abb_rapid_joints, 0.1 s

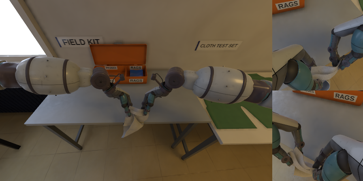R joints 97 53 -87 121 89 -64 68, 510 -52 959, -63 37 -68, 77 22 -59, 0, tips 21 49 152, 30 68 154, 6 69 153. L joints 116 50 -109 122 95 -52 71, 501 38 961, -64 -37 -68, -77 21 61, 0, tips 21 -49 153, 29 -70 154, 6 -69 154. Torso joints 481. Base. Head 0 45. Camera 196 0 1447, 71 0 -71, 0 -100 0
T_ROB_R: MoveAbsJ [97.0,53.3,-86.8,121.4,89.5,-64.3,68.2], vmax, fine, tool0;
T_ROB_R: g_MoveTo 0.0;
T_ROB_R: Set_thumb [21.2,48.9,151.9];
T_ROB_R: Set_index [30.0,68.1,153.6];
T_ROB_R: Set_middle [5.8,68.6,153.3];
T_ROB_L: MoveAbsJ [116.0,50.4,-109.2,122.5,94.9,-52.4,71.3], vmax, fine, tool0;
T_ROB_L: g_MoveTo 0.0;
T_ROB_L: Set_thumb [21.2,-49.3,152.6];
T_ROB_L: Set_index [28.9,-69.9,154.3];
T_ROB_L: Set_middle [6.0,-69.4,154.3];
Set_torso [481.1];
Set_base [0.0,0.0,0.0];
Set_head [0.1,45.1];

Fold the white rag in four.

T_ROB_R: MoveAbsJ [95.8,52.6,-88.6,119.4,87.9,-62.4,66.9], vmax, fine, tool0;
T_ROB_R: Set_thumb [24.2,68.5,144.3];
T_ROB_R: Set_index [29.3,55.6,148.6];
T_ROB_R: Set_middle [6.2,63.3,151.0];
T_ROB_L: MoveAbsJ [113.8,49.7,-110.1,121.0,92.8,-50.8,70.9], vmax, fine, tool0;
T_ROB_L: Set_thumb [23.7,-69.9,144.9];
T_ROB_L: Set_index [29.0,-55.6,148.9];
T_ROB_L: Set_middle [6.4,-62.9,151.2];
Set_base [0.0,0.2,0.0];
